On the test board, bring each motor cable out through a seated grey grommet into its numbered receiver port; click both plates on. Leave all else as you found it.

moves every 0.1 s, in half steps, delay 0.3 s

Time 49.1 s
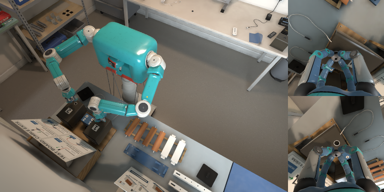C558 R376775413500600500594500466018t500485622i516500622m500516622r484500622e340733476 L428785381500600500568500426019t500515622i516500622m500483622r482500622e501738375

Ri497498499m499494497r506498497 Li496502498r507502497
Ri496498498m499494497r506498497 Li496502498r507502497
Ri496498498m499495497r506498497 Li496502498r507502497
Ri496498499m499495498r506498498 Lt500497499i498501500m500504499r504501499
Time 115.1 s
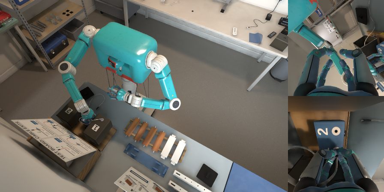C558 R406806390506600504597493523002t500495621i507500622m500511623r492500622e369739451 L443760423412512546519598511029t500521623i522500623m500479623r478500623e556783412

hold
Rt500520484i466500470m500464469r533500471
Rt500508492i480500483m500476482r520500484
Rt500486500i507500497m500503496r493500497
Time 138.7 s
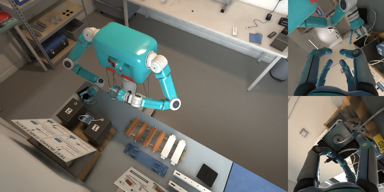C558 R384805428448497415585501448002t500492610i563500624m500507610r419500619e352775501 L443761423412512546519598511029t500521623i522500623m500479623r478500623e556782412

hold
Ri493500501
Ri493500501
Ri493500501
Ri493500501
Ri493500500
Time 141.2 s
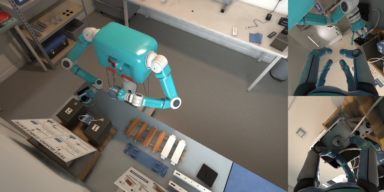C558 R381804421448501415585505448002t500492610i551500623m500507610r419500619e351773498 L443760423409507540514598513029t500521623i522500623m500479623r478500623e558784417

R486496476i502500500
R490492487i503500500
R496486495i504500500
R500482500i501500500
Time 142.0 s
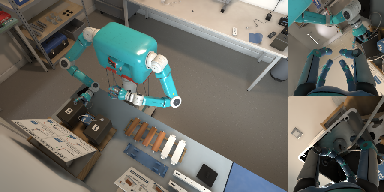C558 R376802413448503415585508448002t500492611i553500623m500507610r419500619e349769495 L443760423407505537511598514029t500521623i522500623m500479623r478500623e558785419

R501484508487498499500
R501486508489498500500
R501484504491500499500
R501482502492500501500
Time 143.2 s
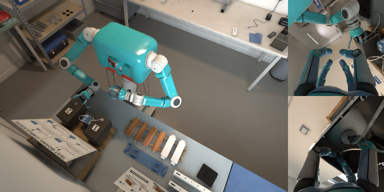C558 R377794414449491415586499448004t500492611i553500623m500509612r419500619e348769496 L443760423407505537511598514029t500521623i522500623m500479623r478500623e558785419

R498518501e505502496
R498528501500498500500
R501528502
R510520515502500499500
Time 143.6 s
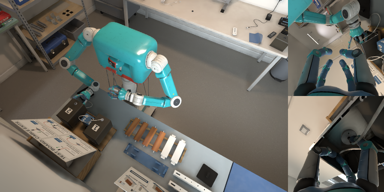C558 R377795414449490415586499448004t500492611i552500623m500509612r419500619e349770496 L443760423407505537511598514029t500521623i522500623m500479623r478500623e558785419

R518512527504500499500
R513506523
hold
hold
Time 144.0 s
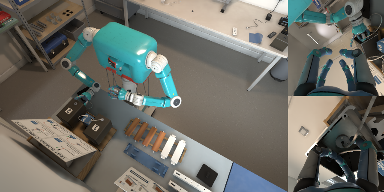C558 R378800416449491414586499449000t500494609i552500623m500505609r419500619e350771496 L443761423407505537511598514029t500521623i522500623m500479623r478500623e558785419

hold
hold
hold
R515498520502502499500
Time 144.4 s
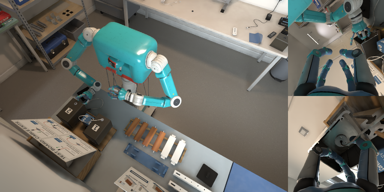C558 R379801418449492414586499449000t500494609i552500623m500505609r419500619e351772498 L443760423407505537511598514029t500521623i522500623m500479623r478500623e558785419

R529498540506502498500
R538498552507502497500
R538496552511502496500
R531498539518502491500e510520535
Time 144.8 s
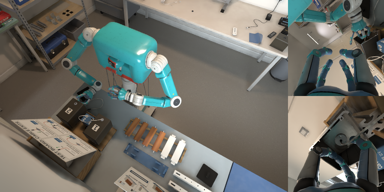C558 R381801421448494415586499448000t500494609i552500623m500505609r419500619e351773498 L443761423407505537511598514029t500521623i522500623m500479623r478500623e558785419

R520496524524502484500
R515496516529502482500
R513494512531500481500
R513496512531500481500
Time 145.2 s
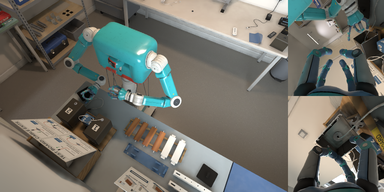C558 R388801430447506415585500447000t500494609i552500623m500505609r419500619e353777504 L443760423407505537511598514029t500521623i522500623m500479623r478500623e558785419

R512496513530500479500
R512496513530500479500
R513494510531500481500
R513496510531502481500e500494483
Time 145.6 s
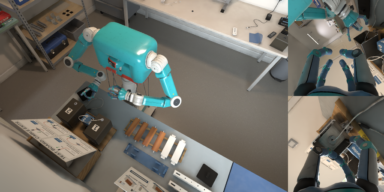C558 R391801433450533420585500447000t500494609i552500623m500505609r419500619e352777506 L443760423407505537511598514029t500521623i522500623m500479623r478500623e558785419

R513496512531502481500
R513496512533500480500
R513496510532500478500
R512498508530500479500
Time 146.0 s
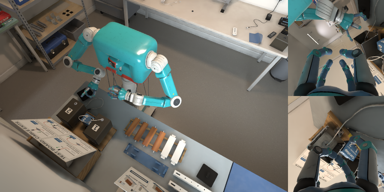C558 R393802435456557431585500447000t500494609i552500623m500505609r419500619e352776505 L443760423407505537511598514029t500521623i522500623m500479623r478500623e558785419

R512502508531500481500e497492477
R510504509531500481500e497490477
R509504507531502481500e502496484
R510506509532502478500e506498487
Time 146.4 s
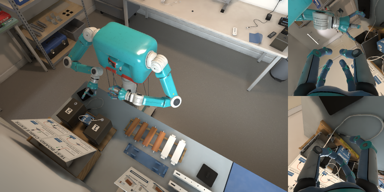C558 R396802438467578446585500447000t500494609i552500623m500505609r419500619e352776502 L443760423407505537511598514029t500521623i522500623m500479623r478500623e558785419

R510506509532500478500e497490482
R509506507531500481500e490480476
R509504505531500481500e488474475
R509504505530500479500e486474476
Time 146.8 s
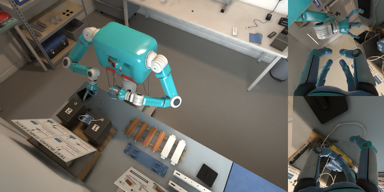C558 R399804440480592467585500447000t500494609i552500623m500505609r419500619e353774498 L443760423407505537511598514029t500521623i522500623m500479623r478500623e558785419

R509506507529500480500e487474477
R509504505524500484500e491478482
R506502504517500489500e495484487
R503500503509500494500
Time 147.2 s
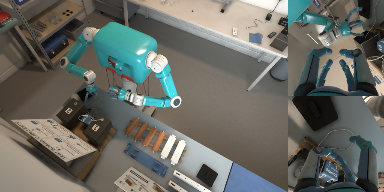C558 R401806442493599489585500447000t500494609i552500623m500505609r419500619e350769493 L443761423407505537511598515029t500521623i522500623m500479623r478500623e558785419

R501498502504500499500
hold
R501498502
R501498502500502500500t500494502i520500498m500507502r486500491
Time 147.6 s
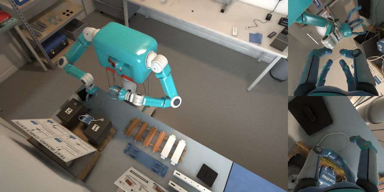C558 R402807443500600500585500447000t500494609i552500623m500505609r419500619e348766490 L443761423407505537511598514029t500521623i522500623m500479623r478500623e558785419

R503502497500510500500t500489502i541500488m500512502e498492494
R504506490498518501500i540500487m500511502e495484487
R505508485498528501500r495500496e497484482
R507510484500534500500i511500492r497500497e501488482
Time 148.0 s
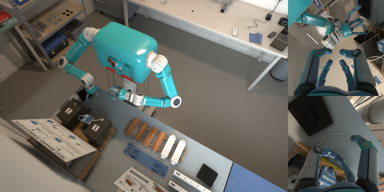C558 R402807443500600500584500446002t500492610i560500624m500507609r412500616e349766490 L443760423407505537511598514029t500521623i522500623m500479623r478500623e558785419

R509510484500536500500i505500496e509500485
R508512482500536500500
R508512482499536498500i503500497
R508512482500536500500i502500498
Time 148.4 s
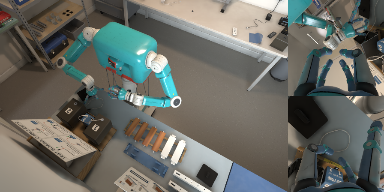C558 R403809439500600500571500429019t500483611i594500611m500516611r405500610e348763486 L443760423407505537511598514029t500521623i522500623m500479623r478500623e558785419

R508512482498536501500
R508512482498536501500i502500498
R509512484500536500500
R509512484500536500500
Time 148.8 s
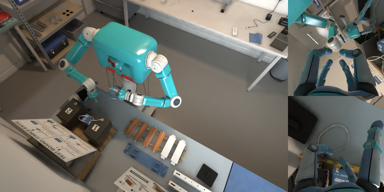C558 R405812435500600500549500413020t500483611i595500610m500516611r404500609e352766485 L443760423407505537511598514029t500521623i522500623m500479623r478500623e558785419

R508512482498536501500
R508510482498536501500
R509510484500536500500
R509510484500534500500
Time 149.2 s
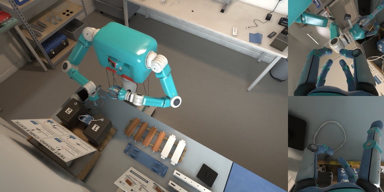C558 R407815431500600500524500403020t500483611i595500610m500516611r404500608e357770483 L443760423407505537511598514029t500521623i522500623m500479623r478500623e558785419

R506508487500526500500
R503506492498518501500
R503502497498510501500
hold
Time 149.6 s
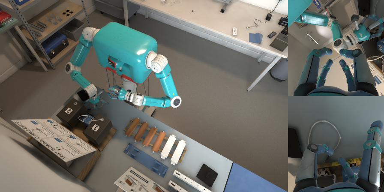C558 R408818427500600500498500400020t500483611i595500610m500516611r404500608e361773482 L443760423407505537511598514029t500521623i522500623m500479623r478500623e558785419

R500498500
hold
R498502501
R493522499
R488542498
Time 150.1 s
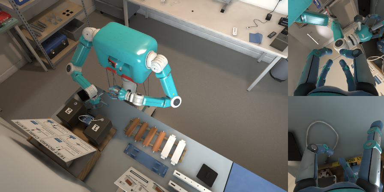C558 R409819426500600500492500400020t500483611i595500610m500516611r404500608e363774482 L443760423407505537511598514029t500521623i522500623m500479623r478500623e558785419

R488550498
R491546499
R496534500
R500522500
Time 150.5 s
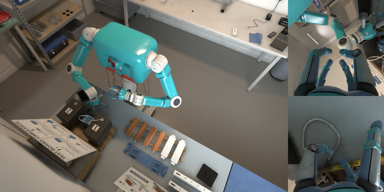C558 R407825426500600500492500400020t500483611i595500610m500516611r404500608e363775483 L443760423407505537511598514029t500521623i522500623m500479623r478500623e558785419

R500514500
R500510500
R499506503
Ri502500498
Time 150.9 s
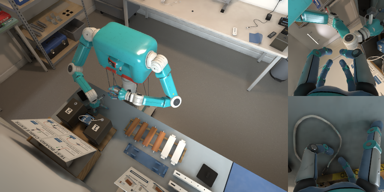C558 R406833426500600500492500400020t500483611i595500610m500516611r404500608e364777485 L443760423407505537511598514029t500521623i522500623m500479623r478500623e558785419

Rm500501501r501500501
hold
Rt500503501m500497501
R499502503t500504501m500496501
R499500503
Rt500504501m500496501
Rt500504501m500496501
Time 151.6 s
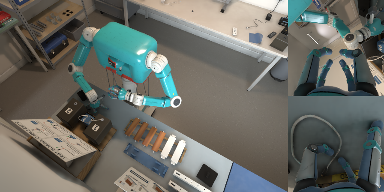C558 R406833425500600499492499400018t500484610i595500610m500516610r403500607e364777485 L443760423407505537511598514029t500521623i522500623m500479623r478500623e558785419

R501498502t500504501m500496501
Rt500504500m500495500
Rt500505500m500495500
Rt500505500m500495500
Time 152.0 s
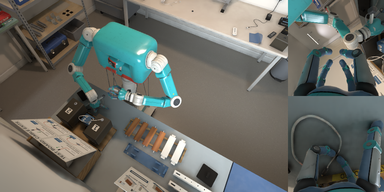C558 R406833425500600499492499400008t500490611i595500610m500511611r403500608e364777485 L443760423407505537511598514029t500521623i522500623m500479623r478500623e558785419

Rt500505500m500495501
Rt500505500m500494501
Rt500503498i501500499m500496497
R499500503t500506496i499500500m500492494r503500503
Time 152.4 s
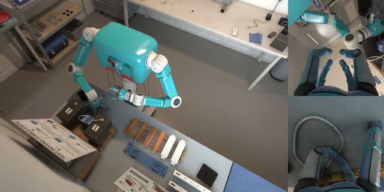C558 R406833426500600500492500400000t500494611i595500610m500507611r403500608e364777485 L443760423407505537511598514029t500521623i522500623m500479623r478500623e558785419

Rt500509493i497500503m500488491r505500504
R498498501i495500504r505500504
Ri495500504r505500504
Ri494500504r505500504
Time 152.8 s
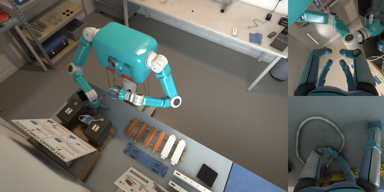C558 R406832426500600500492500400000t500495613i594500611m500506613r404500608e364777485 L443760423407505537511598514029t500521623i522500623m500479623r478500623e558785419

Rm500488491r505500504
Ri495500504r506500504
Ri494500504r506500504
hold
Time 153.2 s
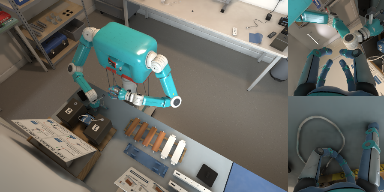C558 R406832426500600500492500400000t500495613i591500613m500506613r409500613e364777485 L443760423407505537511598514029t500521623i522500623m500479623r478500623e558785419

Rr506500504
hold
hold
R508496510
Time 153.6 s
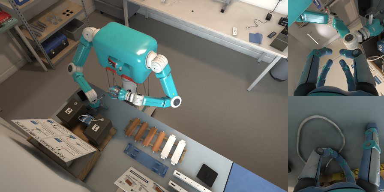C558 R406832426500600500492500400000t500495613i589500614m500506613r413500616e364777485 L443760423407505537511598514029t500521623i522500623m500479623r478500623e558785419

R516492517
R521494526502500499500i494500504
R525496531i494500503r503500502
R529498534i495500503
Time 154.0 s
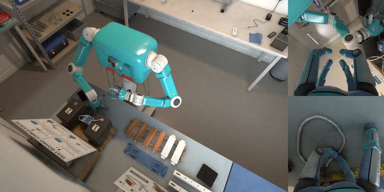C558 R407832427500600500492500400000t500495613i587500616m500506613r416500618e364777486 L443760423407505537511598514029t500521623i522500623m500479623r478500623e558785419

R531498533i496500502
R531498533i495500502r501500500
R529500534i496500502
R525502531i496500502
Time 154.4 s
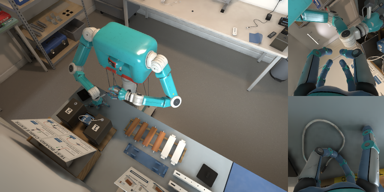C558 R411831432500600500491500400000t500495613i582500619m500506613r418500619e365779488 L443760423407505537511598514029t500521623i522500623m500479623r478500623e558785419

R522504528i496500502r503500501
R514504518r504500502
Rr505500502
Rr505500502
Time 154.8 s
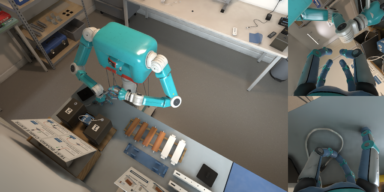C558 R417831438501600500491500400000t500495613i579500620m500506613r419500619e367782491 L443760423407505537511598514029t500521623i522500623m500479623r478500623e558785419

hold
R501498502500500500500
Rr504500502
hold
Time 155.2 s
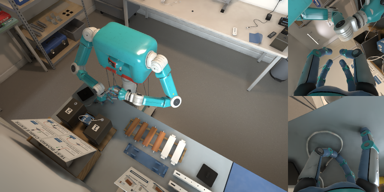C558 R419831440501600500491500400000t500495613i578500621m500506613r420500620e367783492 L443760423407505537511598514029t500521623i522500623m500479623r478500623e558785419

hold
R500498500500500500500
hold
hold
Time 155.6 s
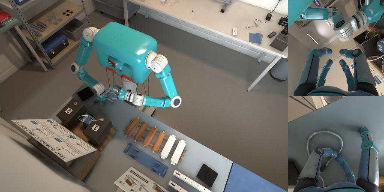C558 R419831440502600500491500400000t500495613i577500621m500506613r422500620e367783492 L443760423407505537511598514029t500521623i522500623m500479623r478500623e558785419

hold
R500498500
hold
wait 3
Rt500507494i499500500m500489492r501500501
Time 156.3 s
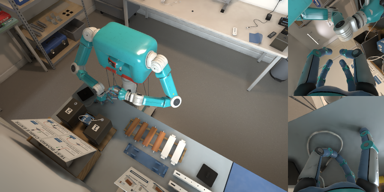C558 R419830440502600500491500400000t500495613i577500621m500506613r422500621e367783492 L443760423407505537511598514029t500521623i522500623m500479623r478500623e558785419

Rt500500496i506500497m500497495r496500498
Rt500492498i514500492m500506498r490500495
Rt500488498i514500491m500510498r484500489
Rt500488500i511500492m500512500r484500489
Rt500494500i509500493m500508500r490500492
Ri506500495
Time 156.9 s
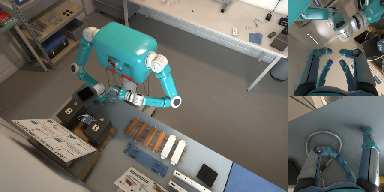C558 R419830440502600500491500400007t500489611i587500616m500509611r414500616e367783492 L443760423407505537511598514029t500521623i522500623m500479623r478500623e558785419

Ri504500497m500501500
hold
hold
R501490502501500502500
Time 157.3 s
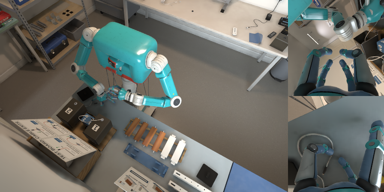C558 R419830440502600500491500400020t500483611i595500609m500517611r404500609e367783492 L443760423407505537511598514029t500521623i522500623m500479623r478500623e558785419

R501476504501498504500
R496460500501494502500
R483446494500490500500e471470477
R467438487500486500500e449444464
R457438483500482500500e438428463
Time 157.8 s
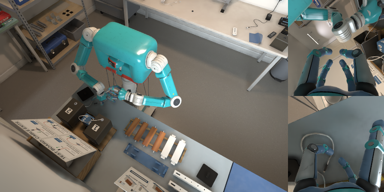C558 R419827441500600500492500400020t500483611i596500609m500517611r404500609e367782491 L443760423407505537511598514029t500521623i522500623m500479623r478500623e558785419

R454442482500480500500e447438476
R459448484500482500500e462450485
R471462488500486500500e472460490
R487480494e484478493
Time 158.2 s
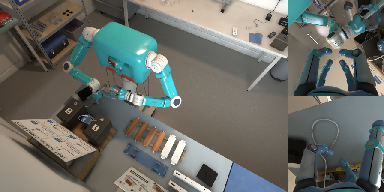C558 R411815438500600500503500400020t500483611i596500609m500517611r404500609e358772485 L443760423407505537511598514029t500521623i522500623m500479623r478500623e558785419

hold
hold
hold
R500524504500494500500
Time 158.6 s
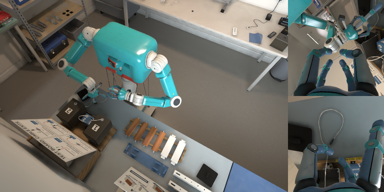C558 R406809436500600500512500401020t500483611i596500609m500517611r404500609e351763482 L443761423407505537511598514029t500521623i522500623m500479623r478500623e558785419

R497552508500486500500
R496570510500480500500
R496574510500478500500
R495568509500482500500
R496556506500488500500
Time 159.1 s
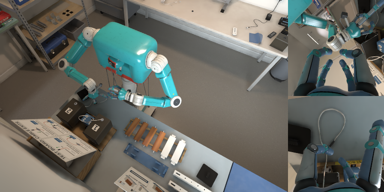C558 R406817436500600500518500402020t500483611i596500609m500517611r404500609e352766485 L443760423407505537511598514029t500521623i522500623m500479623r478500623e558785419

R500538504
R501524502
R501516502
R501510502
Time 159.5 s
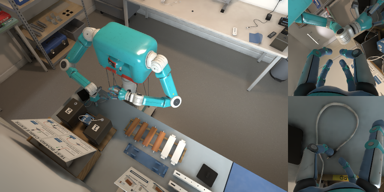C558 R405829438500600501529501404020t500483611i596500609m500517611r404500609e353769487 L443760423407505537511598514029t500521623i522500623m500479623r478500623e558785419

R501506502t500500501m500500501
R501506502t500501500m500499500
Rt500503499i498500502m500496498r503500503
Rt500504498i495500504m500493497r505500504
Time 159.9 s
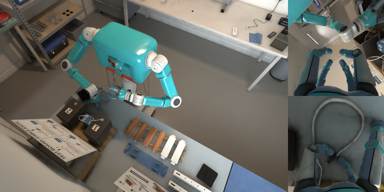C558 R405833438500600500530500405019t500484610i596500609m500516610r404500609e353770488 L443760423407505537511598514029t500521623i522500623m500479623r478500623e558785419

Ri494500505
R501500502t500502500r505500504
Rt500502500i495500504m500497499r505500504
Rt500502500i495500504m500497500
R500498500500500500500t500503500i495500504r505500504
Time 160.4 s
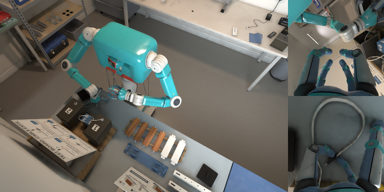C558 R405834438500600500530500405010t500487608i596500609m500511607r405500610e354770488 L443760423407505537511598514029t500521623i522500623m500479623r478500623e558785419

Rm500498500
Rt500503500i495500504m500497500
Ri495500504m500497499r505500504
Rm500496498
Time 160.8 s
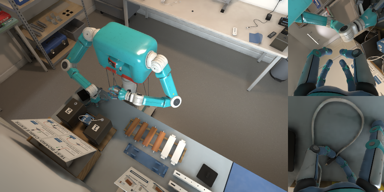C558 R405833438501600500530500405004t500490608i595500610m500508607r406500610e354770488 L443760423407505537511598514029t500521623i522500623m500479623r478500623e558785419

Rt500503499i495500504m500495498r505500504
Rm500496498r505500504
R501498502
Rt500503499i495500504m500495497
